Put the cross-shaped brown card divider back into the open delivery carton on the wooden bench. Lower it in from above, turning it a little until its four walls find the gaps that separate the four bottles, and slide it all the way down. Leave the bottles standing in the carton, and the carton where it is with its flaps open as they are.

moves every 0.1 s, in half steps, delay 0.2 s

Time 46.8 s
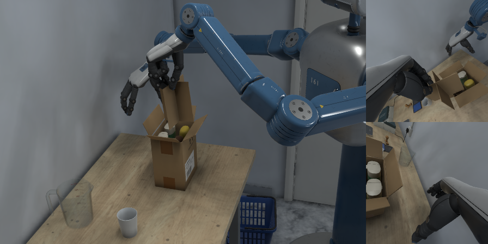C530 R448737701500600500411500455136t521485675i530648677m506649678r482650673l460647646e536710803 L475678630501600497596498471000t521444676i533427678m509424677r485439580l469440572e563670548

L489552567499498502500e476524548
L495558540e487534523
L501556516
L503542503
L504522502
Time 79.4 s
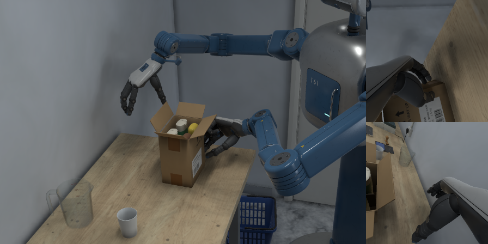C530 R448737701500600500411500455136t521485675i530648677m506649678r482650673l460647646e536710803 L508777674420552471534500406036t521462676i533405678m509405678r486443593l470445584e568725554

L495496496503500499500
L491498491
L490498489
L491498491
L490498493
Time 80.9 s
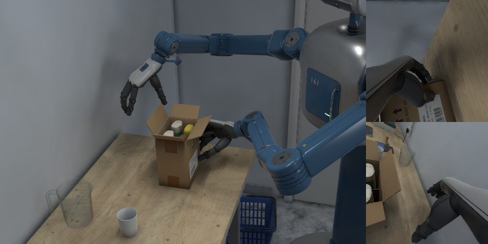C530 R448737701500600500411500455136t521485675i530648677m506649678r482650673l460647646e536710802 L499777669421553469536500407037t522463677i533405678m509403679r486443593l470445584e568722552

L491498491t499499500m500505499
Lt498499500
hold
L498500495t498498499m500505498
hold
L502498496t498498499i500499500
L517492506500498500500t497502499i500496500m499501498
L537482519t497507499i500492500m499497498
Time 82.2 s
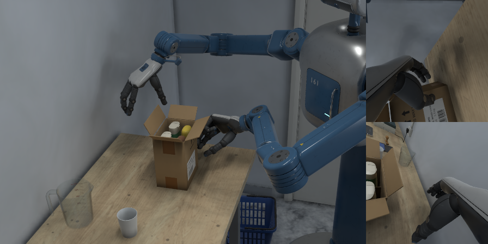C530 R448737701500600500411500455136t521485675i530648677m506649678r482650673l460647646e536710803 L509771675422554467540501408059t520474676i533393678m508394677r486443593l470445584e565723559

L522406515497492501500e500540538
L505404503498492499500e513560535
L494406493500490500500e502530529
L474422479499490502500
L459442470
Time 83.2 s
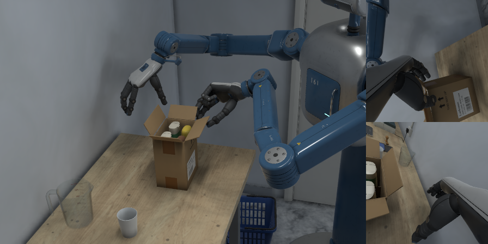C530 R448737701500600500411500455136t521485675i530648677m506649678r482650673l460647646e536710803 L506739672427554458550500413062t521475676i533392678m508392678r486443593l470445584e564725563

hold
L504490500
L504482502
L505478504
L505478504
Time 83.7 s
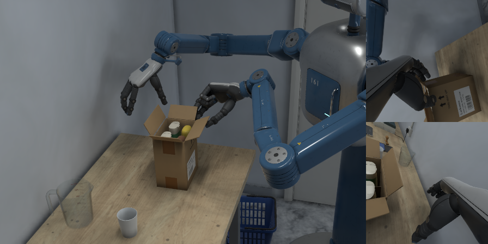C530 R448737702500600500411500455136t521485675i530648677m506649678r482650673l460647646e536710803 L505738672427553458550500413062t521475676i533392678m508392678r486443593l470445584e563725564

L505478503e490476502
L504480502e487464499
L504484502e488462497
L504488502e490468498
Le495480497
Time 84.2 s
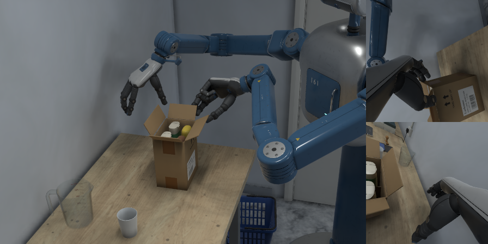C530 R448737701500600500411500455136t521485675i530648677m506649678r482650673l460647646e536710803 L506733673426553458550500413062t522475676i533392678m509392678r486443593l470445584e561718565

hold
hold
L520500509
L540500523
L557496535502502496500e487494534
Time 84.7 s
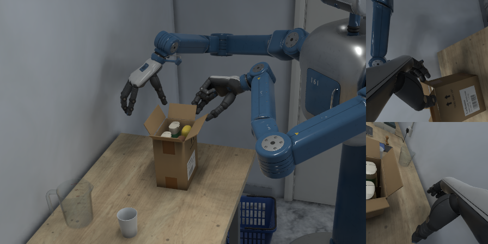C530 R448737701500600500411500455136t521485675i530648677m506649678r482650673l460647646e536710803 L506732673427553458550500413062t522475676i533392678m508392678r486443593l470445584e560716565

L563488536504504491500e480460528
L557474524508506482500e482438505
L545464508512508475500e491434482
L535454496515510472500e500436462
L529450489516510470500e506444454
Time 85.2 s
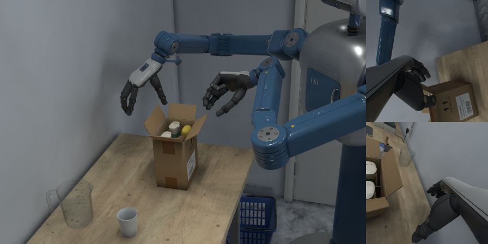C530 R448737702500600500411500455136t521485675i530648677m506649678r482650673l460647646e536710803 L519730681430561463547500412062t522475676i533392678m509392678r486443593l470445584e556706569

L525450489513510471500e508462459
L524452491513510473500
L520458494511506481500
L518466495508504488500
L513482495503502493500
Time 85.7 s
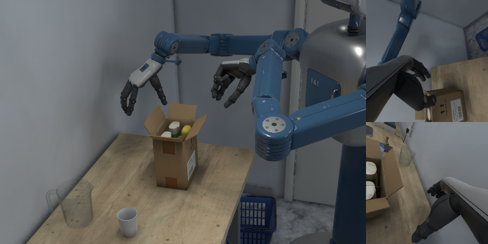C530 R448737701500600500411500455136t521485675i530648677m506649678r482650673l460647646e536710803 L527720680444579476538499408062t522476676i533392678m509392678r486443593l470445584e558697560

L506492496
hold
hold
hold
hold
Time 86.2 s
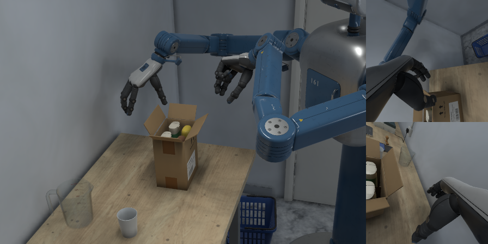C530 R448737701500600500411500455136t521485675i530648677m506649678r482650673l460647646e536710803 L529717680447582479537500407062t522475676i533392678m509392678r486443593l470445584e558697559

hold
hold
hold
hold
hold
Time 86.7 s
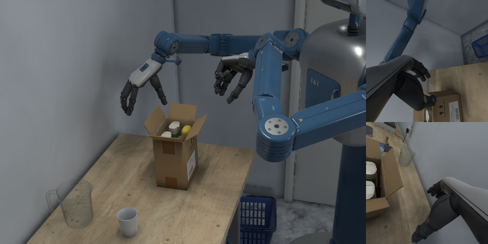C530 R448737701500600500411500455136t521485675i530648677m506649678r482650673l460647646e536710803 L529717680447582479537500407062t522475676i533392678m509392678r486443593l470445584e558697559

hold
hold
hold
hold
hold
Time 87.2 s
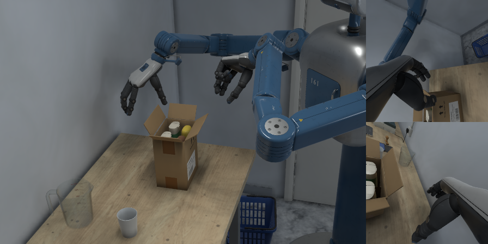C530 R448737701500600500411500455136t521485675i530648677m506649678r482650673l460647646e536710803 L529717680447582479537500407062t522475676i533392678m509392678r486443593l470445584e558697559

done
